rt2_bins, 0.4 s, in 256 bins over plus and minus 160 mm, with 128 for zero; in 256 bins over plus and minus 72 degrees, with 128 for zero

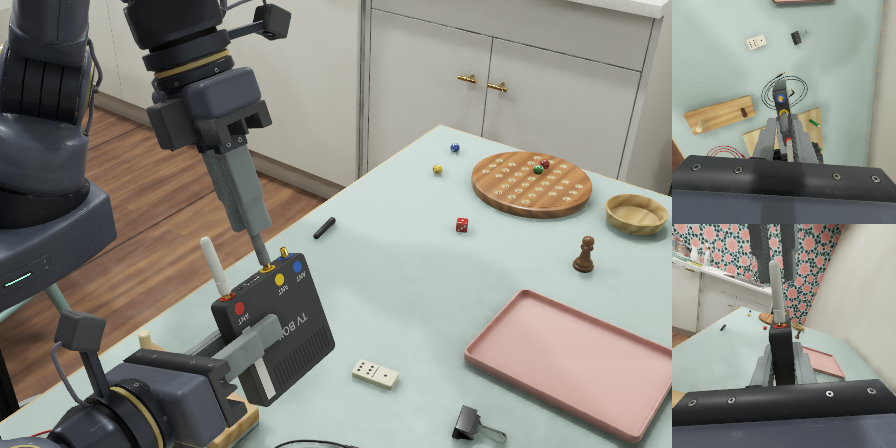R 646 101 170, -16 99 -2, 90 16 40, 20. L 605 132 252, 39 4 -92, 91 -12 39, 19. Camera 1053 -190 606, -61 57 -55, 69 73 0

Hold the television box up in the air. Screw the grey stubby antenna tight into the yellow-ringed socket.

0 128 128 128 128 128 128 255 129 128 128 98 136 203 212
